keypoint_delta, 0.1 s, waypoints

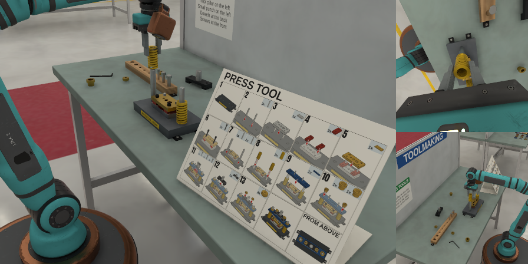R -141 339 1175, 0 100 0, 83 0 56, 33. Base. Camera 1418, 1 48 88, 100 -3 0

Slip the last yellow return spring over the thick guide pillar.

R499508499509499506491499495 B500500500
